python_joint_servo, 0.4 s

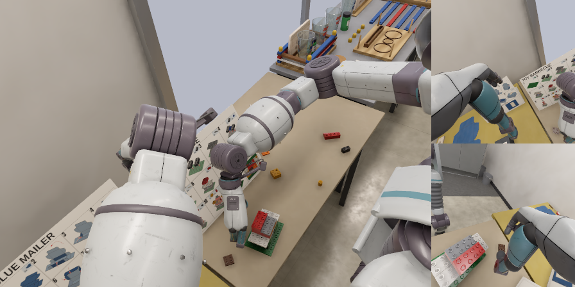R joints 80 19 -90 104 92 -61 -47, 436 185 123, 0 0 -100, -58 82 0, 32, tips 24 22 138, 23 95 141, 8 54 93. L joints 105 80 -66 134 78 -86 53, 521 328 506, 0 0 -100, -100 0 0, 119, tips 22 14 152, 30 -130 154, 6 -130 154. Torso joints 534. Base. Camera 109 517 1052, 50 -46 -74, -76 -64 -12
right.servo_j([1.393, 0.334, -1.564, 1.820, 1.604, -1.065, -0.824])
right.gripper.move(0.032)
right.move_thumb(0.024, 0.022, 0.138)
right.move_index(0.023, 0.095, 0.141)
right.move_middle(0.008, 0.054, 0.093)
left.servo_j([1.840, 1.401, -1.149, 2.337, 1.354, -1.496, 0.918])
left.gripper.move(0.119)
left.move_thumb(0.022, 0.014, 0.152)
left.move_index(0.030, -0.130, 0.154)
left.move_middle(0.006, -0.130, 0.154)
torso.move(0.534)
base.move(0.000, 0.000, 0.000)

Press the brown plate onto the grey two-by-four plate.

right.servo_j([1.371, 0.157, -1.596, 1.571, 1.714, -1.176, -1.159])
right.gripper.move(0.024)
right.move_thumb(0.025, 0.027, 0.133)
right.move_index(0.024, 0.091, 0.136)
right.move_middle(0.008, 0.054, 0.092)
left.servo_j([1.838, 1.402, -1.151, 2.338, 1.353, -1.493, 0.919])
